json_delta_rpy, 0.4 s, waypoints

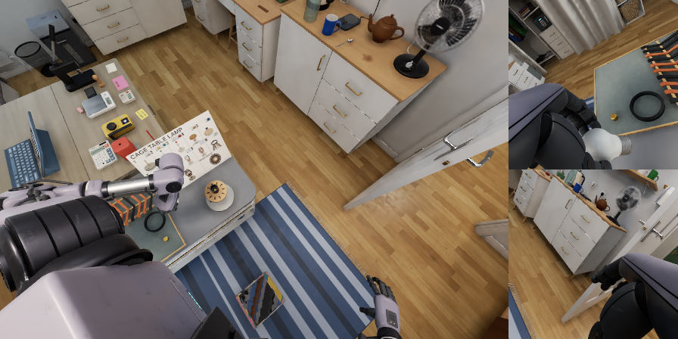R 387 -375 157, 21 12 -97, 91 34 23, 96, tips 15 -12 123, 26 106 124, 5 106 125, -16 106 122, -40 102 103. L 98 408 237, 4 2 -100, 98 19 5, 36, tips 15 -20 124, 23 -72 126, 5 -71 125, -12 -43 56, -28 -40 51. Base. Head 44 67. Camera 202 40 1008, 28 27 -92, 69 -72 0

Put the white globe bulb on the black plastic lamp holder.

{"right": {"position": {"x": 0.0, "y": -0.4, "z": 0.2}, "thumb": {"thumb_x": 0.0, "thumb_y": 0.1, "thumb_z": 0.0}, "index": {"index_x": 0.0, "index_y": -0.1, "index_z": 0.0}, "middle": {"middle_x": 0.0, "middle_y": -0.1, "middle_z": 0.0}, "ring": {"ring_x": 0.0, "ring_y": -0.1, "ring_z": 0.0}, "little": {"little_x": 0.0, "little_y": -0.1, "little_z": 0.0}}, "left": {"position": {"x": 130.4, "y": -44.4, "z": 36.1}, "rotation": {"roll": -24.3, "pitch": -3.3, "yaw": 8.3}, "grip": 0.23, "thumb": {"thumb_x": 1.4, "thumb_y": -14.7, "thumb_z": -2.8}, "index": {"index_x": -1.0, "index_y": 8.0, "index_z": -1.4}, "middle": {"middle_x": 0.0, "middle_y": 5.7, "middle_z": -1.7}, "ring": {"ring_x": 0.1, "ring_y": 0.2, "ring_z": 0.4}, "little": {"little_x": 0.2, "little_y": -0.1, "little_z": 0.0}}, "base": {"forward": 0.1, "left": 0.0, "turn_left": 0.0}}
